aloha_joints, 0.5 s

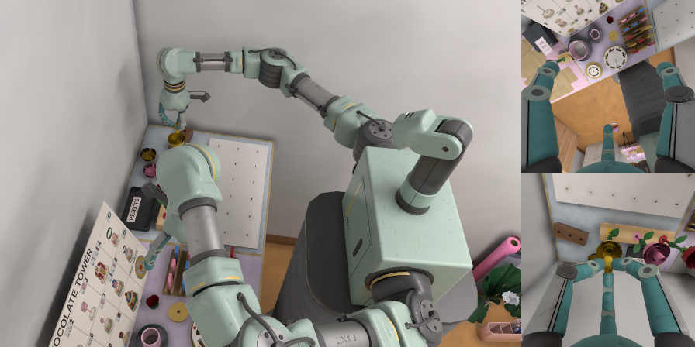R joints 85 52 -86 62 122 -108 -19, 570 -470 261, 0 0 -100, 44 90 0, 12, tips 0 -14 147, 12 7 146, -12 7 146. L joints 123 26 -94 96 -100 120 -60, 446 99 520, 0 0 -100, 0 -100 0, 142, tips 0 82 147, 71 -41 147, -71 -41 147. Torso joints 499. Base. Camera 381 515 1291, -6 -62 -78, -99 -4 11
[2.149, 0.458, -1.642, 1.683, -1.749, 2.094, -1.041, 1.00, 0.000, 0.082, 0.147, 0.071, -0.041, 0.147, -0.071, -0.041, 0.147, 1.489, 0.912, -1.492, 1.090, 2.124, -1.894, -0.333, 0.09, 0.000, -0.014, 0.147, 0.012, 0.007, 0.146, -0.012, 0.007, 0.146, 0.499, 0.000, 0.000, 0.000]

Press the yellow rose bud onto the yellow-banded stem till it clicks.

[2.149, 0.458, -1.641, 1.684, -1.749, 2.094, -1.040, 1.00, 0.000, 0.082, 0.147, 0.071, -0.041, 0.147, -0.071, -0.041, 0.147, 1.416, 0.887, -1.477, 1.056, 2.060, -1.808, -0.384, 0.00, 0.000, -0.011, 0.145, 0.009, 0.005, 0.144, -0.008, 0.004, 0.145, 0.499, 0.000, 0.000, 0.000]
